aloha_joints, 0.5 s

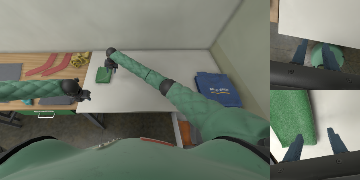R joints 47 0 -61 67 46 -85 53, 799 222 910, -1 19 -98, 0 -98 -19, 53. L joints 72 74 -111 135 46 -65 73, 476 345 992, 17 0 -99, 0 -100 0, 32. Torso joints 930. Base. Head 0 58. Camera 133 7 1674, 52 0 -85, 0 -100 0
[1.250, 1.292, -1.940, 2.362, 0.806, -1.129, 1.277, 0.29, 0.812, -0.001, -1.057, 1.169, 0.801, -1.476, 0.925, 0.48, 0.930, 0.000, 0.000, 0.000, 0.001, 1.013]

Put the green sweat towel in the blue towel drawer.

[1.250, 1.290, -1.939, 2.365, 0.805, -1.132, 1.281, 0.29, 0.840, -0.078, -1.056, 1.031, 0.789, -1.425, 0.889, 0.48, 0.930, 0.000, 0.000, 0.000, 0.002, 1.013]
